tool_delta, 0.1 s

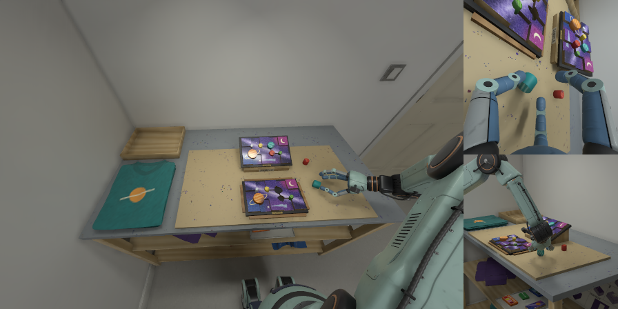R 423 601 393, -75 50 43, 21 -44 87, 56, tips 0 -36 147, 31 18 146, -31 18 147. Base. Camera 678, 0 74 68, 100 0 0

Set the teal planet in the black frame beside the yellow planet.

R497499504500500500499t500499500i500499500m499500500 B500500500
